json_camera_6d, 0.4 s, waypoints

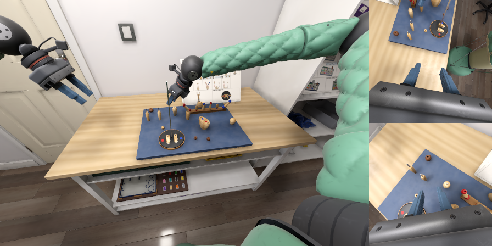R -65 -111 642, -45 46 76, 53 -55 65, 32. L -355 -95 455, 50 61 62, 15 64 -75, 49. Camera 485, 0 -76 -65
{"right": {"position": [-0.065, -0.111, 0.642], "rotation": [-0.713, -0.701, -0.004, 0.534, -0.546, 0.645], "gripper": 0.032}, "left": {"position": [-0.355, -0.095, 0.455], "rotation": [0.855, -0.467, -0.225, 0.152, 0.641, -0.753], "gripper": 0.049}}

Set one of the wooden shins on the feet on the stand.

{"right": {"position": [-0.104, -0.115, 0.657], "rotation": [-0.710, -0.598, -0.372, 0.145, -0.640, 0.754], "gripper": 0.032}, "left": {"position": [-0.355, -0.095, 0.455], "rotation": [0.855, -0.467, -0.225, 0.151, 0.640, -0.753], "gripper": 0.049}}
